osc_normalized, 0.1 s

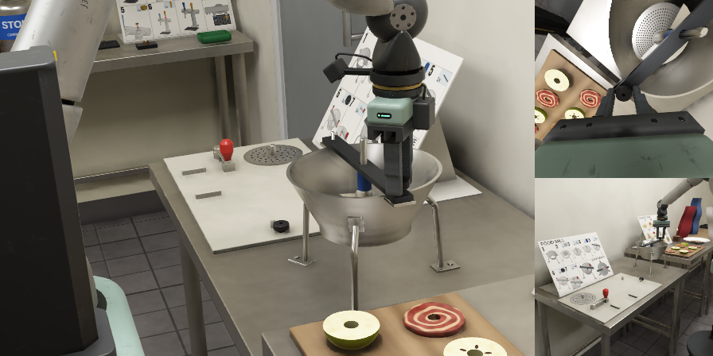R 56 -483 995, -1 0 -100, 75 -66 0, 33. Base. Camera -955 -29 1434, 90 -24 -36, -29 -96 -7

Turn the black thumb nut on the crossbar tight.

[0.003, 0.000, -0.002, 0.001, 0.001, 0.166, 0.66, 0.000, 0.000, 0.000]
